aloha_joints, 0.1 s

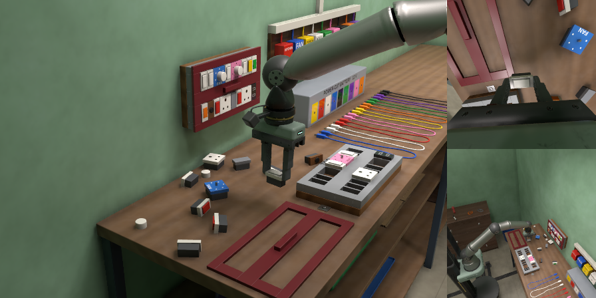R joints 6 47 19 72 -15 63 -68, 674 60 83, 0 1 -100, 99 -12 0, 45. Torso joints 434. Base. Camera 199 909 546, 55 -74 -39, -81 -59 -1
[0.097, 0.826, 0.332, 1.253, -0.267, 1.100, -1.195, 0.41, 0.434, 0.000, 0.000, 0.000]

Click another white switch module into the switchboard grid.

[0.197, 0.731, 0.354, 1.412, -0.265, 1.041, -1.304, 0.32, 0.434, 0.000, 0.000, 0.000]
